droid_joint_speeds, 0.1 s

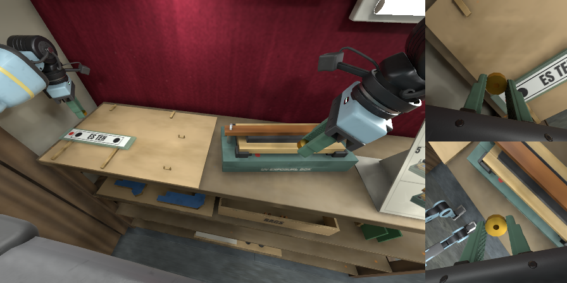R joints 126 45 -73 116 -79 88 5, 466 -132 185, 11 30 -95, 93 -37 -1, 31. L joints 110 54 -60 47 -109 101 -60, 581 594 75, 0 0 -100, -75 -66 0, 29. Torso joints 350. Base. Camera 211 16 430, 67 14 -73, 20 -98 0

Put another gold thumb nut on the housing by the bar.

[0.03, -0.10, -0.06, -0.80, -0.03, 0.38, -0.79, 0.81, -0.06, 0.16, 0.11, 0.84, 0.16, 0.28, 0.82, 0.79, 0.000, 0.000, 0.000, 0.00]
